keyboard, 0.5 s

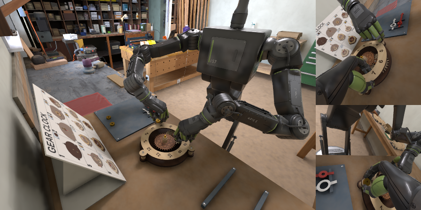R 9 452 569, 1 100 0, 100 -1 -9, 20, tips 15 29 124, 24 62 126, 6 65 125, -10 40 66, -21 39 59. L 127 467 450, -2 100 0, 100 2 -5, 26, tips 15 -27 124, 23 -67 125, 6 -68 125, -10 -43 56, -22 -42 51. Base. Camera 1362, 1 54 84, 100 -2 0

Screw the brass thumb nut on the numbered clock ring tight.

R> e1 x17 thumb 1 7 -2 index -1 -4 -2 middle 0 -4 -1 ring 0 0 -5 little 0 1 -5 L> x15
